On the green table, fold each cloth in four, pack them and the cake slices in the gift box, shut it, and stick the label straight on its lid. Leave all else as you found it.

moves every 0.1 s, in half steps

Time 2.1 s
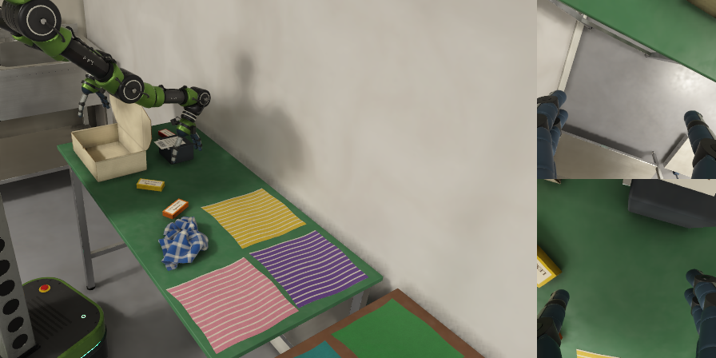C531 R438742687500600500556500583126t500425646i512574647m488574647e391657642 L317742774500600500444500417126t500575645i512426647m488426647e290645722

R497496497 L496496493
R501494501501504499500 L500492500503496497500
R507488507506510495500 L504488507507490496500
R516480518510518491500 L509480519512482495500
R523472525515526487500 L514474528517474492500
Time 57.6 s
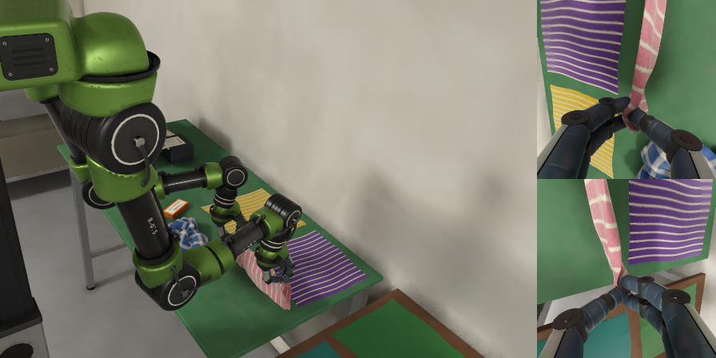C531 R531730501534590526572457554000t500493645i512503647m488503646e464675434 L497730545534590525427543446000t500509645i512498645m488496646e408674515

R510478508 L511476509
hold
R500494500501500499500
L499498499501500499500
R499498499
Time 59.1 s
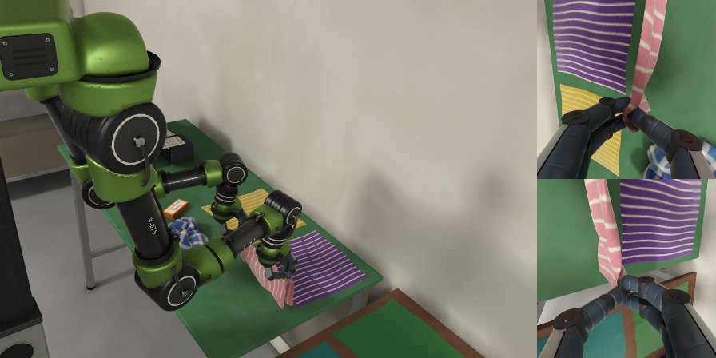C531 R532728501536589527571455553000t500493645i512503647m488503646e464675434 L498728546536589527428545447000t500509645i512498645m488496646e408674514

hold
hold
R497506497501500499500 L496506498
R492516494502500496500 L492514494502500496500
R484526488503500494500 L485524489503500494500
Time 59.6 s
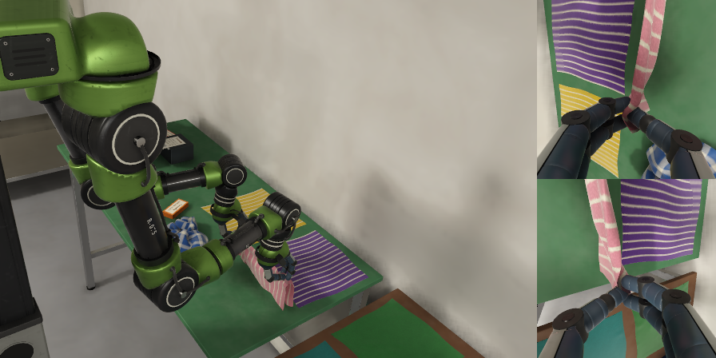C531 R531729501537589528571454553000t500493645i512503647m488503646e463675433 L498730546537589527429546447000t500509645i512498645m488496646e407674514

R477532483505500493500 L478528482505500493500
R471534477505500493500 L471532477505500493500
R467534476505500493500 L470530476505500493500
R466530474506500495500 L466530474505500493500
R463526474506500495500 L463526474
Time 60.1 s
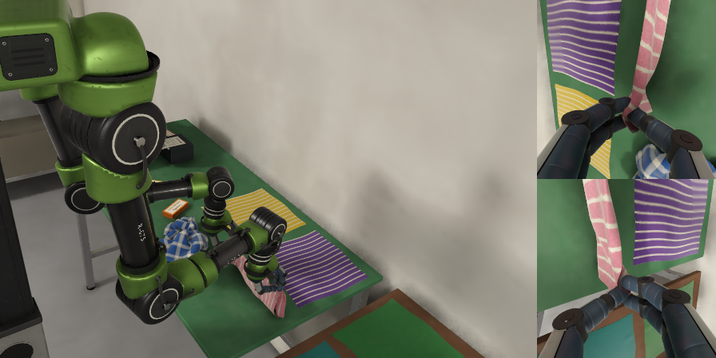C531 R526736497541586531569449551000t500493645i512503647m488503646e456677426 L492736541541586530431551449000t500509645i512498645m488496646e399676511

R462524473 L462524473503500494500
R462522473503500494500 L462524473503500494500
R463522471 L462524473504500496500
R463524471503500494500 L462524473
R463526471 L462526473503500497500
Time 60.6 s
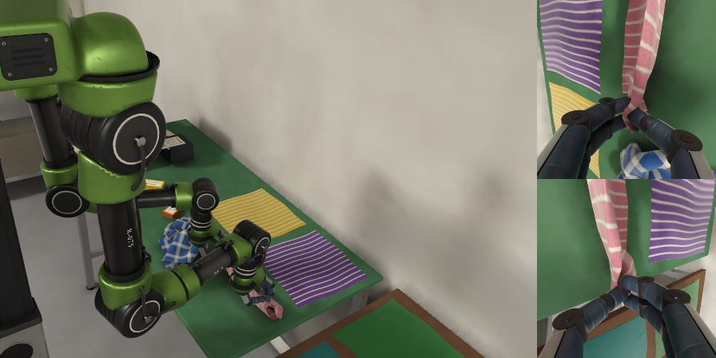C531 R518742491544584533567445550000t500493645i512503647m488503646e449677418 L485742535543584532432554450000t500509645i512498645m488496646e389677508

R463528474503500497500 L463528474502500496500
R464528476503500497500 L466528474
R464530473 L466530474502502496500
R466530474503500497500 L464530476
R466530474 L464530476503500497500
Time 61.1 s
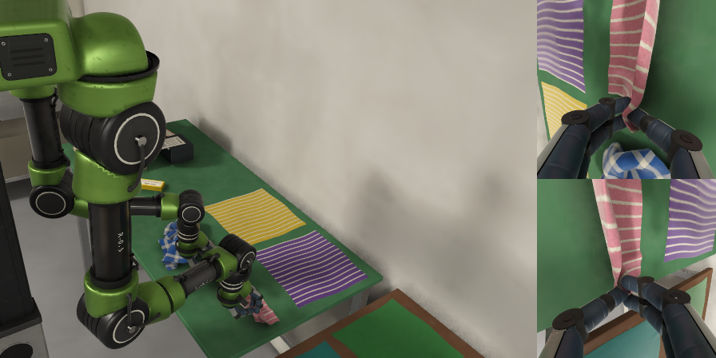C531 R511748486545582534566443549000t500493645i512503647m488502646e443677411 L478748530546582533434557451000t500509645i512498645m488496646e381677506

R464532473 L463530474
R466530474501500499500 L464530473501500499500
R466530474 L466530474500500497500
R466528474502500496500 L466530474
R464530473 L464530476501500499500
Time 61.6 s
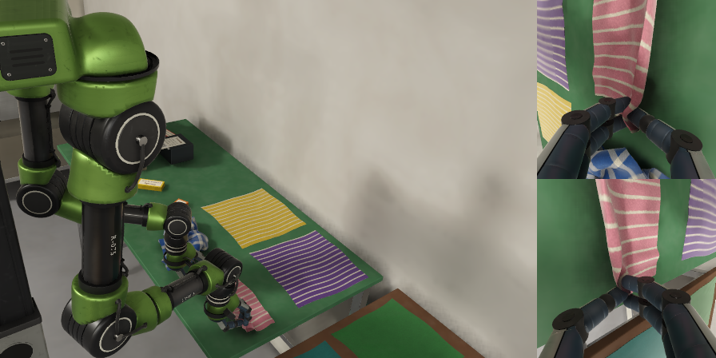C531 R505754481546582534566442548000t500493645i512503647m488502646e438676405 L471754525547582534435558451000t500509645i512498645m488496646e374677506

R466528474 L466528474501500499500
R470524479 L470524479
R477518483 L477520483
R485512489 L485512489
hold
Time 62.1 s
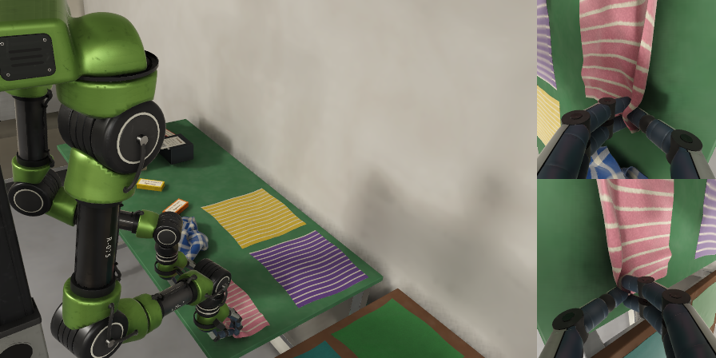C531 R499759477547581535565441548000t500493645i512503647m488502646e436675400 L466759521547581535435559452000t500509645i512498645m488496646e369676506

hold
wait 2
R499498499t500524486i500481489m500483490 Lt500476486i500516491m500518490
R497498497499500501500t500508494i500496495m500498496 L499496499499500501500t500491494i500502497m500503496
R497496497t500489500i500514499m500515500 Lt500509500i500485501m500486500
R496496498498500504500t500482501i500515500m500516501 L499496499497500503500t500516501i500480501m500480500
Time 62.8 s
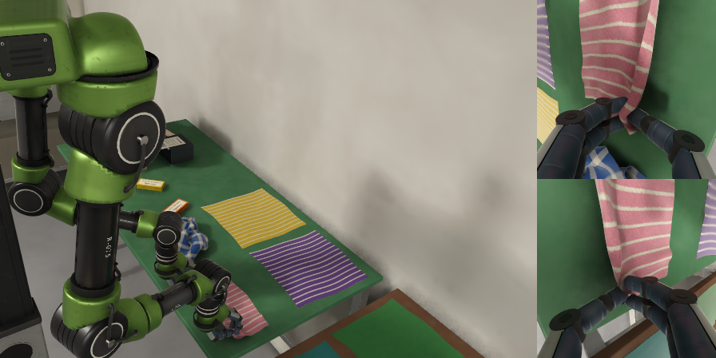C531 R499759477547581534565442549000t500493643i512506645m488505645e436675400 L465759521547582534435558451000t500509644i512495645m488494645e369676506

R497496500498500504500t500479502i500522501m500522502 L497496500t500519502i500478502m500479501
R496496498498500504500t500488501i500513501m500513501 L497496500498500504500t500511501i500487501m500488501
R497496497497500503500t500496500m500506500 L496496498498500504500i500495500m500496500
R497496497497500503500i500501500m500501500 L497496497498500504500
R499498499497500503500t500501500 L497496497497500503500i500501500
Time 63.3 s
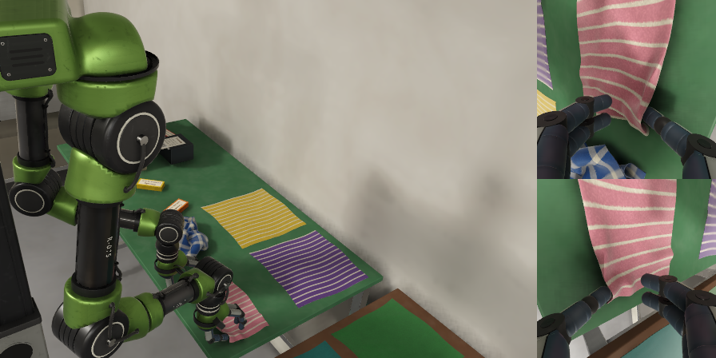C531 R498758476544583533567445550033t500474645i512524646m488524646e436675401 L465758521544583533433555450033t500526645i512476646m488476646e370677506

R496498498498500504500 L499498499497500503500
R496498498498500504500 L497498500497500503500
R497496497498500504500 L496498498498500504500t500499500
R497496497497500503500 L497496497498500504500
R497496497497500503500 L497496497497500503500
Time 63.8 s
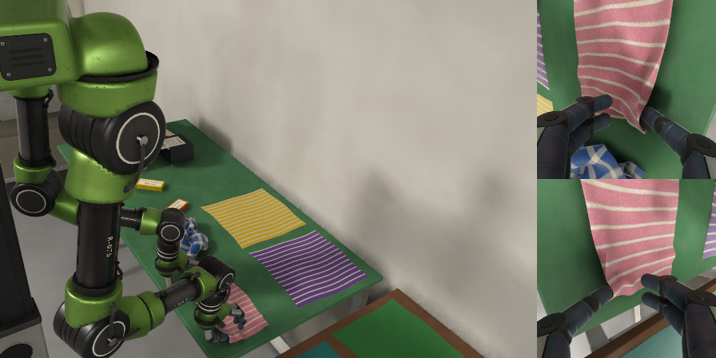C531 R498758476542585531569448551033t500475645i512524646m488524647e436675402 L465758521542585531432553449032t500525645i512476647m488476646e371677506

R496496498497500503500 L499496499497500503500
R496496498497500503500 L497496500497500503500
hold
R499498499499500501500 L499498499
hold
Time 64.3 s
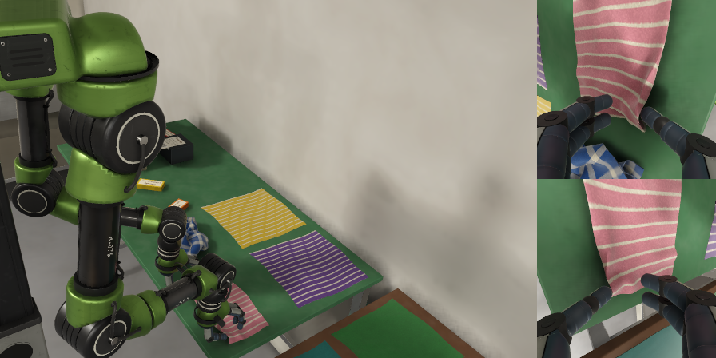C531 R497757476541586530569449551033t500475645i512524646m488524647e437675402 L464757521541586530431551449032t500525645i512476647m488476646e371677506

hold
hold
R490484492498500504500t500491500i500509500m500509500 L490486492497500506500t500509500i500491500m500492500
R484466488495500510500t500488500i500511500m500511500 L484470488492500510500t500517500i500483500m500483500
R484450488494506514500t500490500m500510500 L482450489490494512500t500524500i500476500m500476500
R489444494494512517500 L486442494487488509500t500527500i500473500m500473500
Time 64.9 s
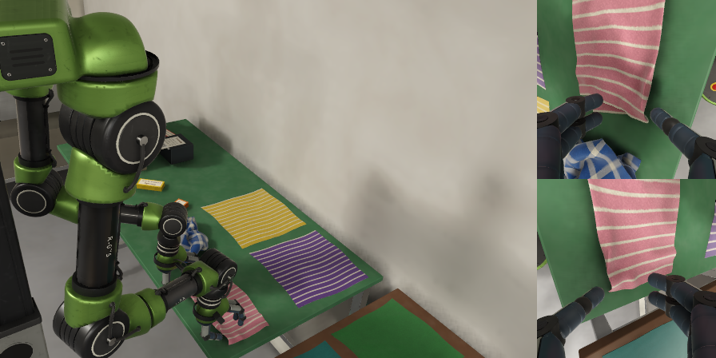C531 R495753474537589528572454552051t500465645i512533646m488533647e436675401 L462753519537589527429546446061t500540646i512462647m488462647e370677506

R496452504498524518500 L491446502486480505500t500526500i500472500m500474500
R501462510501532518500 L492458512486472499500t500524500i500476500m500477500
R504472516503538519500 L492466521486468497500i500486500m500485500
R508474520505538517500 L490468528486466494500t500511499i500490499m500488499
R507474526506540516500 L490466534486466494500
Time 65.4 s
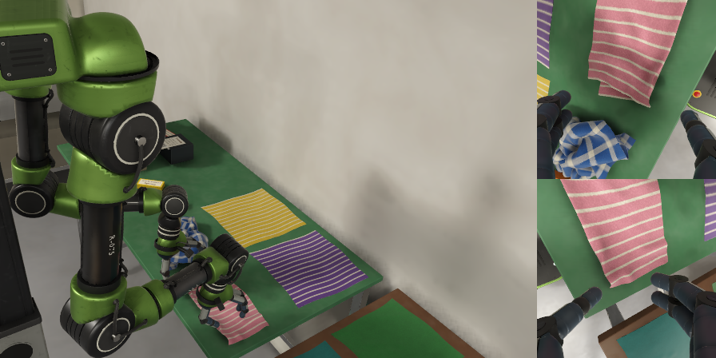C531 R495745476530593521587464534055t500464645i512535646m488535647e438676405 L461744522532592524441539429126t500572646i512429647m488429647e369676504

R507474526506540516500 L488466538486466494500m500497500
R507474529508540517500 L490464539486466494500
R507478529508540517500 L490464542488466492500
R506480530506540516500 L491464541489466494500
R504484529506540516500 L491466538489466494500
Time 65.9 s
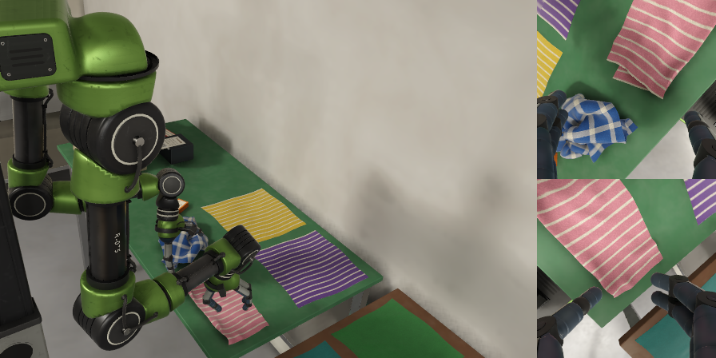C531 R497740482524595517597474505055t500464645i512535646m488535647e442677410 L459737530531592523463534413126t500575645i512426646m488426647e368676501

R503486527506538513500 L494470532486464494500
R500490524505538512500 L496472528488462492500
R498492521504538510500 L496474525488460492500
R496492522504538510500 L496474522488458492500
R496492522504538510500 L496476522486458491500
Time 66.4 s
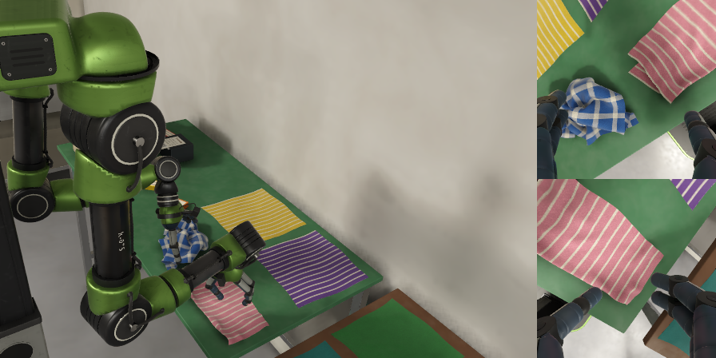C531 R497738488520597514596483476055t500464645i512535646m488535647e444677413 L458731537529593522490526404126t500575645i512426646m488426647e369676498

R496494522504538510500 L498476524486460491500
R495494524504540510500 L499476525488460492500
R495494524504540510500 L500476524488460492500
R493494525505538509500 L500476524488460492500
R493494525505538509500 L499474523488460492500
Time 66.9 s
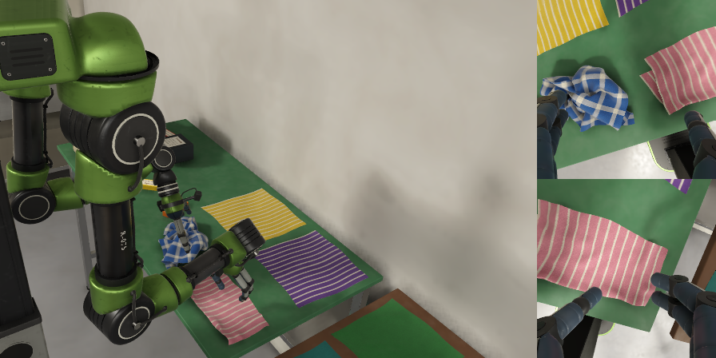C531 R497737493517598511586491450055t500464645i512535646m488535647e445677414 L458726542528594521521516403126t500575645i512426646m488426647e369676497

R492496527505538509500 L500474524489458491500
R493496528504538510500 L500474524488458490500
R493496528502538509500 L500476524488458490500
R493496528502538509500 L502476523488462492500
R492498524504532507500 L502480520489466494500
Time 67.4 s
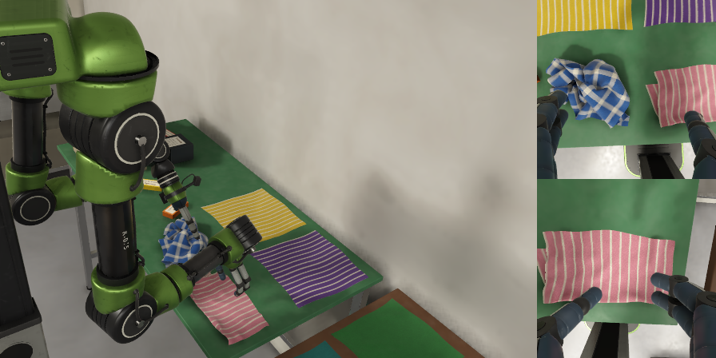C531 R495737499513599508569497427055t500464645i512535646m488535647e446677415 L459721547527594521549505413126t500575645i512426646m488426647e370676495

R492498518503526506500 L501484516492474494500
L500490508496484496500
hold
L499496499
hold
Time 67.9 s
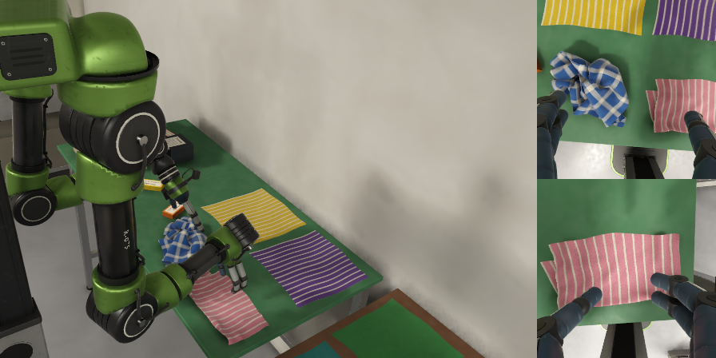C531 R494736501511599508560500420055t500464645i512535646m488535647e446677415 L459719549527594520560500420126t500575645i512426646m488426647e370676494

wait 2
R501500499t500505500i500495500m500495500 L504504496t500491500i500509500m500508500
R506502497 L510508493499500501500t500487500i500512500m500512500
R510506496501500501500m500495500 L517516489497500503500t500488500i500512500m500511500
R514508495500500503500t500503500 L525522486497500506500t500489500i500511500m500510500
R517510495t500510498i500492499m500492499 L528528483497500506500t500488500i500511500m500510500
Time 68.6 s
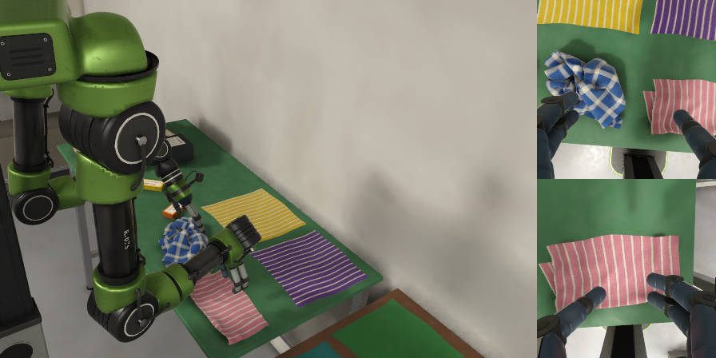C531 R496737501511599508560500420046t500468645i512531646m488531647e447677415 L461721549526595519560500420107t500562646i512439647m488438647e371676496

R519510494t500503500i500498500m500497500 L529528481497500506500t500488500i500511500m500510500
R519512494499500501500t500509498i500493499m500492499 L528528483496500504500t500489500i500511500m500510500
R517510492t500496501i500502500m500503500 L526526481496500504500t500488500i500512500m500511500
R517510495499502501500 L529526481496500504500t500488500i500512500m500511500
R516510494497500503500i500504501 L529526481495500507500t500488500i500512500m500511500
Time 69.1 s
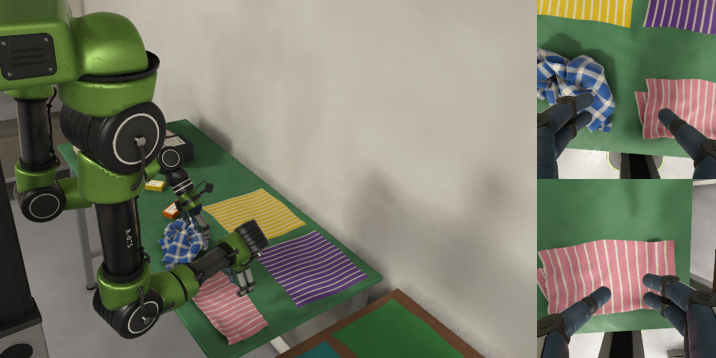C531 R500740500509599507560501420038t500472645i512527646m488527646e448677418 L468728545522596517560500420069t500543646i512458647m488455647e374677500

R517512495i500502501 L529528481495500507500t500488500i500512500m500511500
R519512494 L530528483494500505500t500495500i500506500m500512500
R519512494499502501500 L528528483494500505500t500495500i500505500m500505500
R519512494 L528528483494500505500t500497500i500504500m500506500
R517512495499500501500 L528528483495500507500t500496499i500503499m500502499
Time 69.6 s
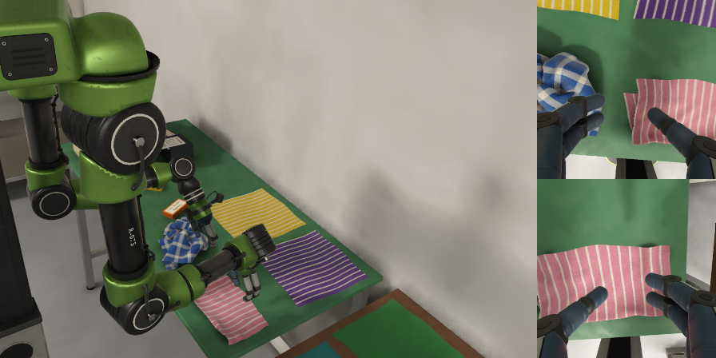C531 R504743499507600506559500420042t500470645i512529647m488529646e451677420 L474734541517598513560500420047t500532646i512469647m488468647e380677505

R517512495497500503500 L528530483495500507500t500490497i500508498m500508498
R516514494 L528530483495500507500t500499500i500501500m500502500
R517514492498500504500 L526530484495500507500
R517516492 L526530484493500507500
R517516492498500504500 L525532486491500508500
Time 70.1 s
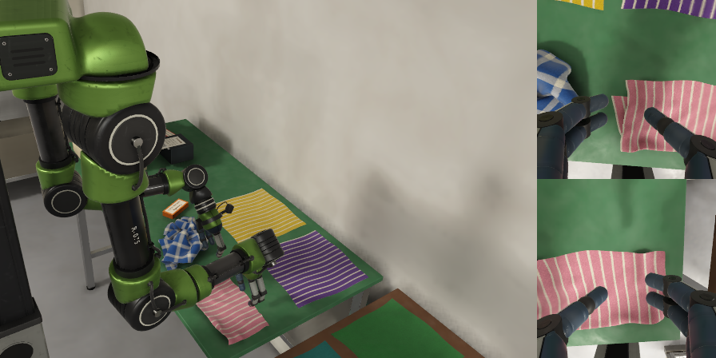C531 R508746498505600505560501420042t500470645i512529647m488529646e454677423 L480741538511599509560501420041t500529645i512471647m488471647e386677508

R517520492 L525534486493500507500
R519520494497500503500 L522534485495500507500
R517522492 L520536487495500507500
R516522491497500503500 L520536487495500507500
R519524491 L518536487495500507500
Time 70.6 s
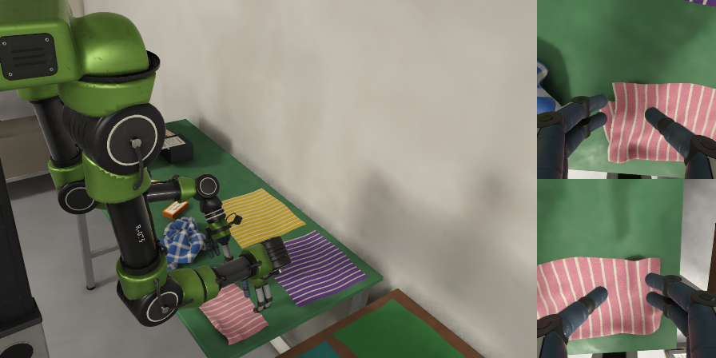C531 R512751497503600503559501420042t500470645i512529647m488529646e457677425 L485749535506600505560500420042t500530646i512471647m488471647e394677512

R519526491497500503500 L518536487494500505500
R516528491497500503500 L516538488494500505500
R513530494497500503500 L516538491494500505500
R509534495497500503500 L510540493495500507500
R503536497 L503540497
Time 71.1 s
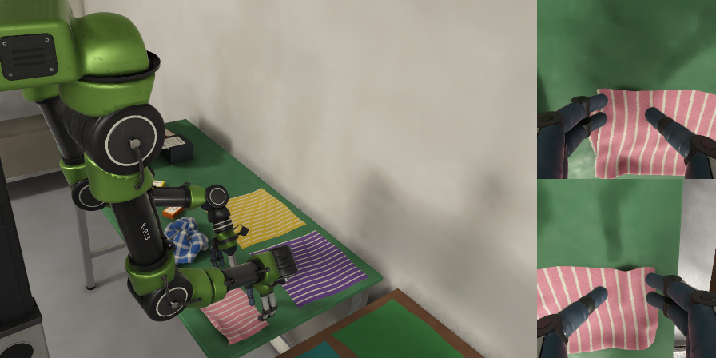C531 R516757495500600501560500420042t500470645i512529647m488529646e462676428 L489757533501600501560500420042t500530646i512471647m488471647e402675514

R501532499 L499534499
R499526499 L497526500
hold
R497506500 L499506499
hold
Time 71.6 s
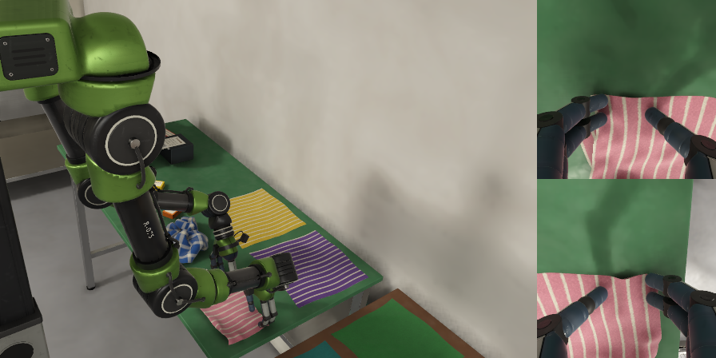C531 R516762495500600500560500420042t500470645i512529647m488529646e464676430 L489762533500600500560500420042t500530646i512471647m488471647e404675516

hold
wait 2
R499500499 L499500499
R499504499 L497502500
R499506499 L497506500
R499506499 L497506500
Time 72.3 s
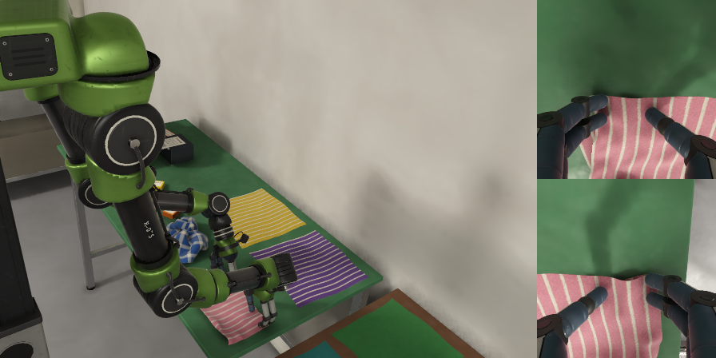C531 R516763495500600500559500420042t500470645i512529647m488529646e464675430 L489763533500600500560500420042t500530646i512471647m488471647e405675516

L499508499
Rm500500501
L499506499
R499504499 Lt500501500
hold
Rt500500501
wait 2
Rt500505500i500495500m500495500 L497504500t500496500i500505500m500505500
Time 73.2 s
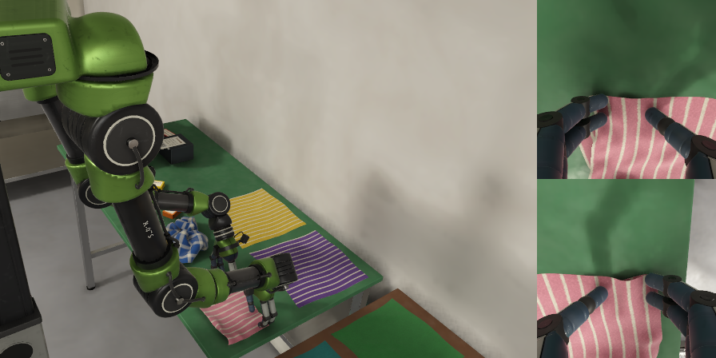C531 R516762495500600500559500420042t500470646i512529647m488529647e464675430 L489763533500600500560501420042t500530645i512471647m488471647e405674516

hold
R499504499t500506500i500495500m500495500 Lt500496500i500505500m500505500
Rt500506500i500495500m500495500 Lt500496500i500505500m500505500
R497504497t500503500i500495500m500495500 Lt500496500i500505500m500505500
Rt500500499i500495500m500495500 Lt500495500i500505500m500505500
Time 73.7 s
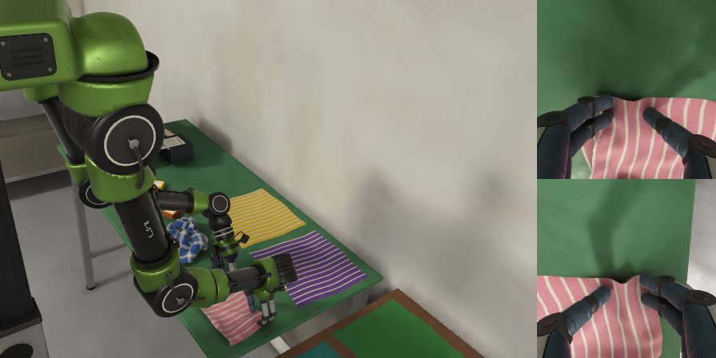C531 R516762495500600501560501420031t500474646i512522647m488522647e464675430 L489763533500600500560500420032t500527645i512478646m488478646e405674516

Ri500495500m500495500 Lt500501500i500505500m500505500
Ri500495500m500495500 Lt500501500i500505500m500505500
Ri500495500m500496500 Li500505500m500505500
Rt500500501i500495500m500496500 L496506498i500504500m500504500
Ri500495500m500496500 Li500504500m500504500
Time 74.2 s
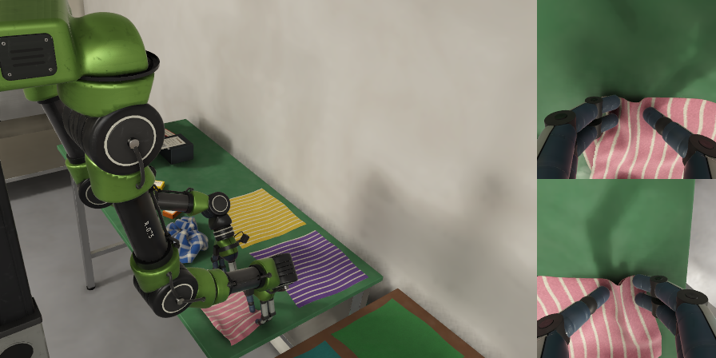C531 R516763495500600501559500420026t500472645i512515646m488516646e464675430 L489763533500600500560500420025t500527645i512485646m488485646e405675516

Ri500495500m500496500 L496504498i500504500m500504500
Rt500499500i500495500m500496500 Li500504500m500504500
R497506497i500495500m500496500 Li500504500m500504500
Ri500495500m500496500 Li500504500m500504500
R497504497i500495500m500496500 L496506498i500504500m500504500
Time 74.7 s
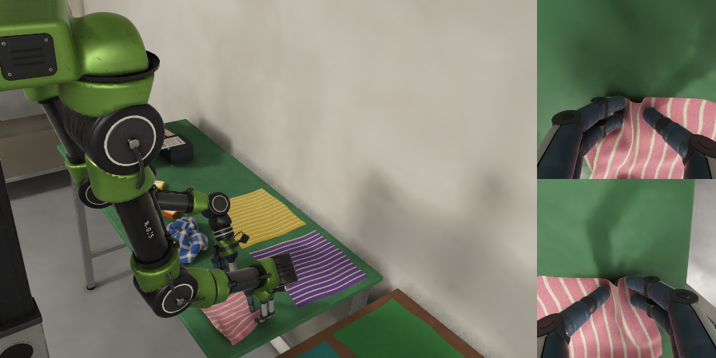C531 R516763495500600501559501420020t500472645i512508646m488510646e464675430 L489763533500600500560500420020t500527645i512491646m488490646e405675516

Ri500495500m500496500 Li500504500m500504500
Ri500495500m500496500 Li500504500m500504500
Ri500495500m500496500 Li500504500m500504500
Rm500496500 L496504498i500504500m500504500
Rm500496500 Li500504500m500504500
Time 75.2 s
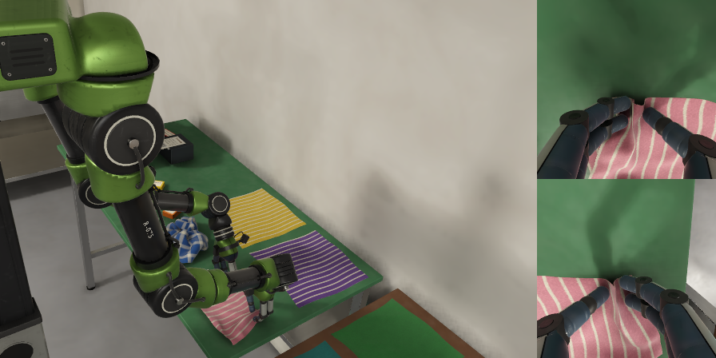C531 R516763495500600501559501420014t500472645i512501647m488505646e464675430 L489763533500600500560500420014t500527645i512496646m488495646e405675516

Rm500496500 Lm500504500
Rt500506499i500496498m500497499 Lt500494499i500503499m500503499
Rt500518494i500488493m500490494 L496506498t500482494i500511494m500510494
Rt500528489i500481489m500483490 Lt500472488i500518489m500517489
Rt500527488i500482489m500483489 Lt500473488i500518489m500518489
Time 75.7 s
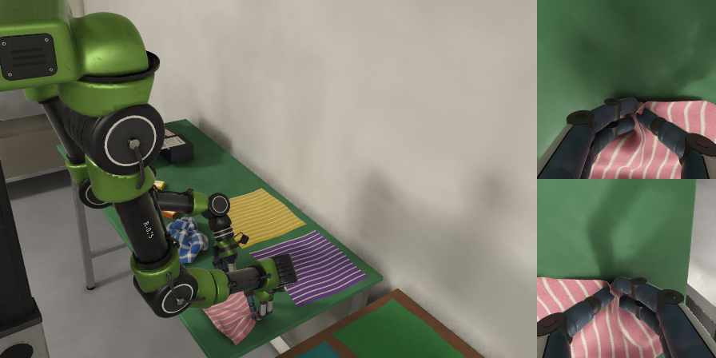C531 R516763495500600501559501420001t500478644i512495644m488497644e464675430 L489763532500600500560500420000t500520643i512504644m488503643e405675516

R500502497i500485491m500486492 Lt500478490i500514492m500514492
R500504497 L496502501
L496504501
Lt500478490
hold
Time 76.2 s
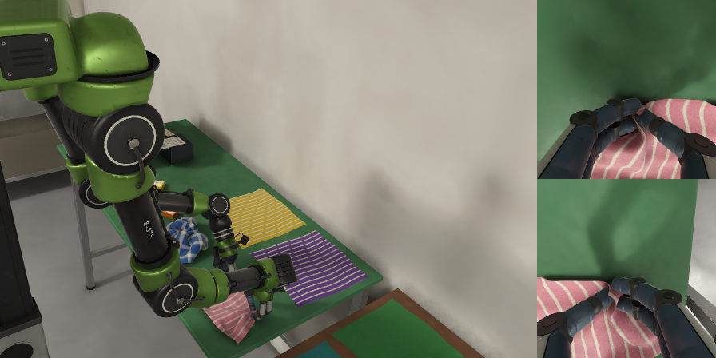C531 R516763495500600501560501420000t500480643i512493643m488494642e464675430 L489764532500600500560500420000t500518642i512507642m488505642e405674516

L497506503
hold
R500504497
hold
hold
R500506497
hold
R500504497 L496504501
hold
L496506501
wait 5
R499506496
hold
hold
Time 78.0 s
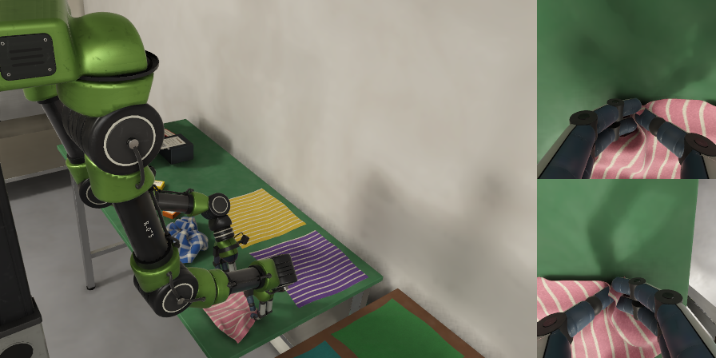C531 R516763495500600501560501420000t500480643i512493643m488494642e464675430 L490764532500600500560499420000t500518642i512507642m488505642e405674516

hold
R497498497500500497500 L493498501503500497500
R493488495505500493500 L489488497506500495500
R488476492506500489500 L485474492510500491500
R482464489509500483500 L478462488513500485500
R478456485511500482500 L474456483515500484500m500514492
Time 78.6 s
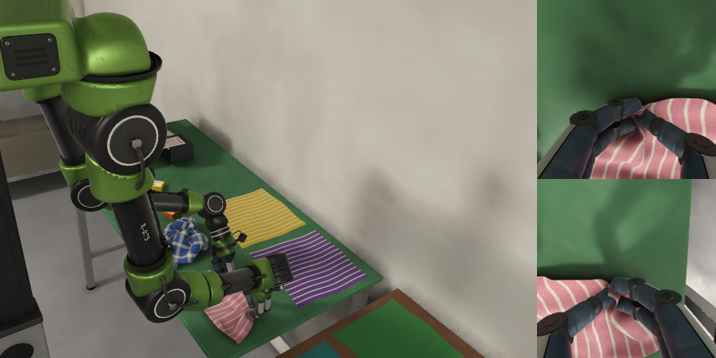C531 R515761495504600504560501420000t500481643i512493643m488493642e459677426 L489761532504600503559500420000t500518642i512507642m488505642e399676513

R477454483512500481500 L470454482514500482500
R475456482512500481500 L473454482514500482500t500478490i500513492
R475458482511500482500 L473458482514500482500
R474460480512500484500 L474460480512500484500
R471462477512500484500 L470462479512500484500
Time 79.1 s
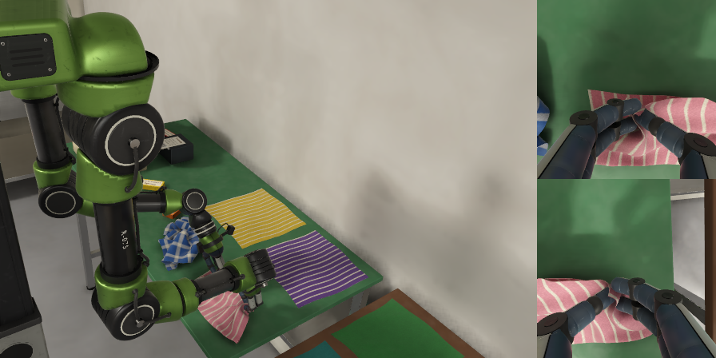C531 R510752492517598512560500420000t500481643i512493643m488494642e446677416 L483752528517598513559500420000t500517643i512507642m488506643e383677507

R467464476512500484500 L467464476512500484500
R464466473514500482500 L463466474514500482500
R462470473514500482500 L462470473514500482500
R460474471514500482500 L462474473514500482500
R460476471512500481500 L460478471514500482500
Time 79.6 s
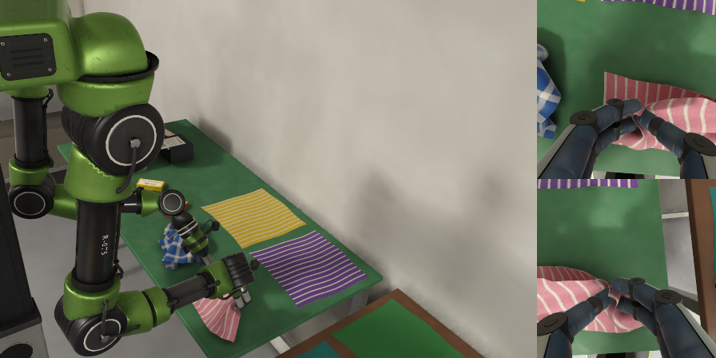C531 R503744487530593522560500420000t500481643i512493643m488494642e433675404 L476744523530593523560501420000t500517643i512507642m488505643e367676502

R462480470512500481500 L460482471514500482500
R466486474512500484500 L464486476512500484500
R473490479510502488500 L471490480509500486500
R484494488506502492500 L484494488506500492500
hold
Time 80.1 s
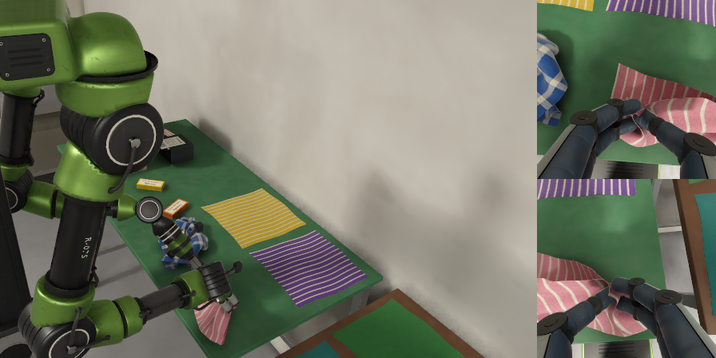C531 R497741482539587529559500420000t500481643i512493643m488494642e424671395 L470741518539587530560500420000t500517643i512507642m488505643e354673502

L497500500
hold
hold
hold
R497500497
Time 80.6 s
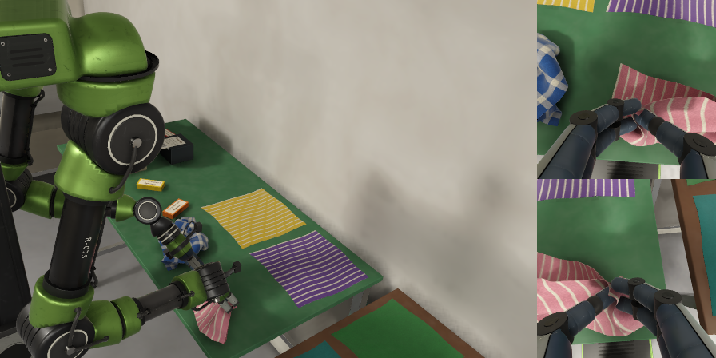C531 R497741482540587529559500419000t500481643i512493643m488494642e424671394 L470741518540587530560501420000t500517643i512507642m488505643e354673502

hold
hold
hold
hold
hold
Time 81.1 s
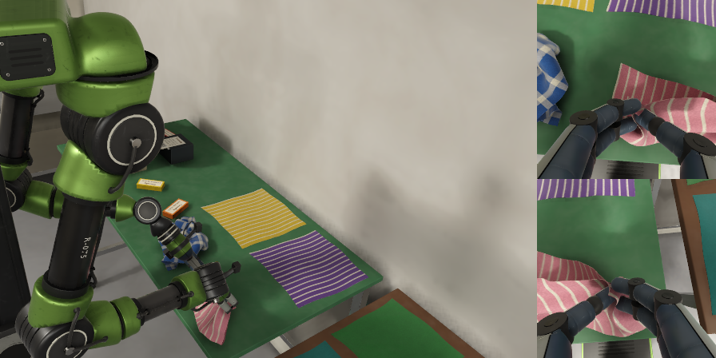C531 R496741482540587529559500419000t500481643i512493643m488494642e423671394 L469741518540587530560501420000t500517642i512507642m488505643e354673502

hold
hold
hold
hold
hold
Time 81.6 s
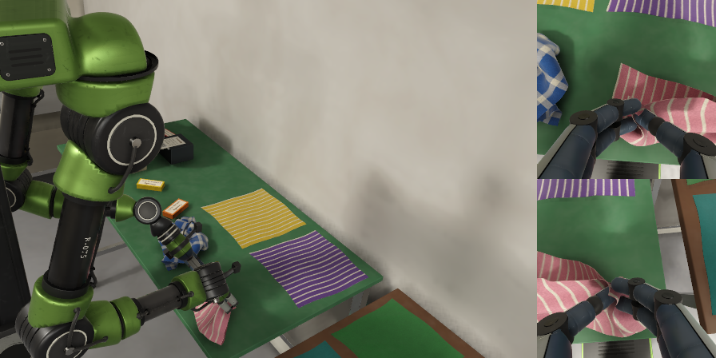C531 R496741482540587529559500419000t500481643i512493643m488494642e423671394 L469741518540587530560501420000t500517642i512507642m488505643e354673502

R504506499499500501500 L503504497499500501500
R509514498 L506512495497500503500
R516522499498498504500 L512520495496500504500i500514492
R521528500497498506500 L516526496496500504500
R527530505495500510500 L520528501494500508500
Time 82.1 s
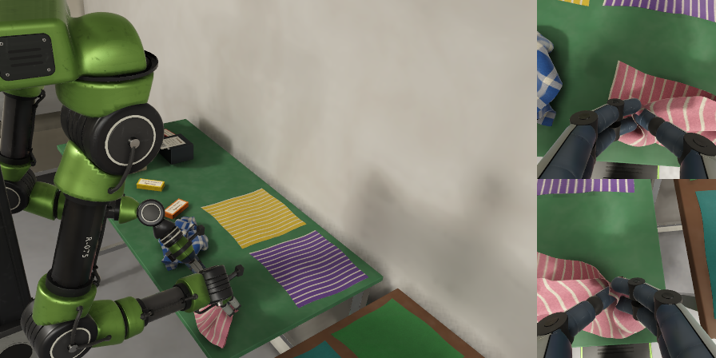C531 R498744482538588528560500420000t500481643i512493643m488494642e425672397 L471744517538588528559500420000t500517643i512507643m488505643e357674503

R529528508491500511500 L524528505492500510500t500478490
R533526513491500511500 L528526510491500511500
R533526513491500511500 L529526511491500511500m500515492
R533524516492500510500 L529524514491500511500
R533522516492500510500 L529524514494500511500i500514491m500515491
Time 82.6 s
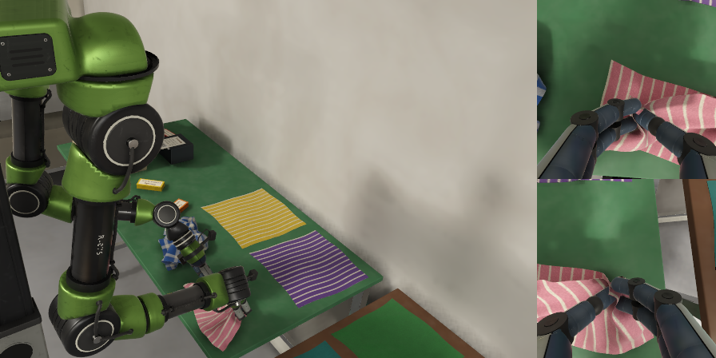C531 R505750484531592523560500420000t500481643i512493643m488494642e433675405 L477750519532592523560500420000t500517643i512507643m488506643e367676503

R532522517492500510500 L528522515494500511500t500477489
R532522517491500511500 L529522517492500512500
R530524518492500512500 L530524518491500511500
R530524518492500512500 L530524518491500511500
R530524518491500514500 L529524520491500511500
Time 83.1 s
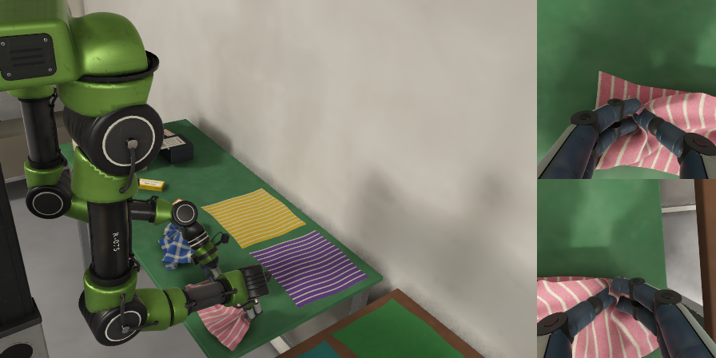C531 R512756488523596518560500420000t500481643i512493643m488494642e443677414 L483755522524596517559500420000t500517643i512507643m488506643e380677506

R530522518491500511500 L527522518492500512500
R525518515492500510500 L523518517492500510500
R518512511493502507500 L518514514494500508500
R508506506
R503502503 L503502503
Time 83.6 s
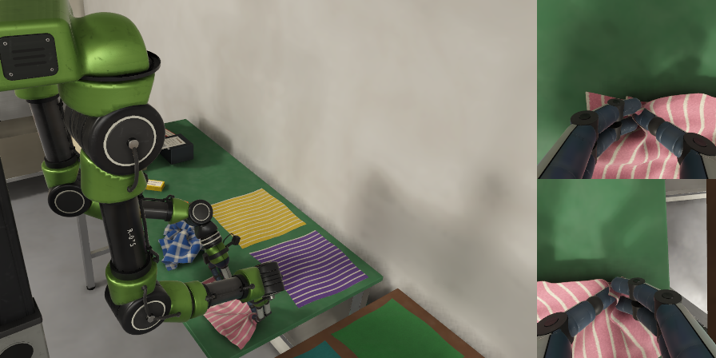C531 R517759491517598513560500420000t500481643i512493643m488494642e452677420 L488759526517598513559500420000t500517643i512507643m488506643e390677509

R500500500500500500500
hold
hold
hold
hold
